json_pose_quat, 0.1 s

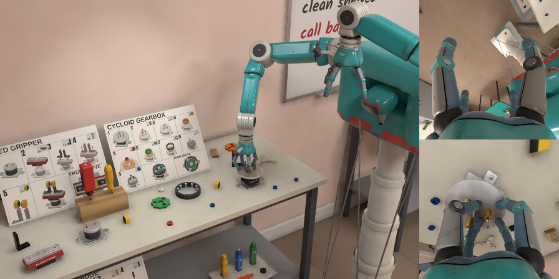R 365 -440 71, 0 0 -100, -30 -96 0, 36, tips 0 -24 123, 24 0 122, 0 25 123, -22 0 122. L 409 92 607, 0 0 -100, 0 -100 0, 126, tips 0 73 123, 73 0 123, 0 -73 123, -73 0 123. Base. Camera 1492 1047 1151, -48 -75 -45, -84 54 -1
{"right": {"position": [0.365, -0.440, 0.071], "rotation": [0.000, 0.989, -0.150, -0.001], "gripper": 0.036, "thumb": [0.000, -0.024, 0.123], "index": [0.024, 0.000, 0.122], "middle": [0.000, 0.025, 0.123], "ring": [-0.022, 0.000, 0.122]}, "left": {"position": [0.409, 0.092, 0.607], "rotation": [0.000, -1.000, 0.000, 0.001], "gripper": 0.126, "thumb": [0.000, 0.073, 0.123], "index": [0.073, 0.000, 0.123], "middle": [0.000, -0.073, 0.123], "ring": [-0.073, 0.000, 0.123]}, "base": [0.000, 0.000, 0.000]}

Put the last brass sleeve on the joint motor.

{"right": {"position": [0.365, -0.439, 0.072], "rotation": [0.000, 0.989, -0.151, -0.001], "gripper": 0.037, "thumb": [0.000, -0.025, 0.123], "index": [0.026, 0.000, 0.123], "middle": [0.000, 0.025, 0.122], "ring": [-0.030, 0.000, 0.124]}}
